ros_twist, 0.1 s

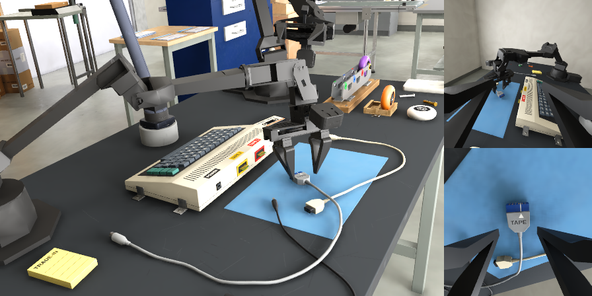R 449 -25 30, 17 -12 -98, 46 89 -3, 52. L 298 201 236, 26 -96 -13, -96 -27 5, 66. Camera 835 -722 442, -60 69 -41, 78 62 -8

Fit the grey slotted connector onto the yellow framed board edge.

right_twist: {linear: {x: -0.015, y: 0.016, z: -0.012}, angular: {x: 0.14, y: -0.04, z: 0.06}}
right_gripper: {position: 0.052}
left_twist: {linear: {x: 0.000, y: 0.000, z: 0.000}, angular: {x: 0.00, y: 0.00, z: 0.00}}
left_gripper: {position: 0.066}
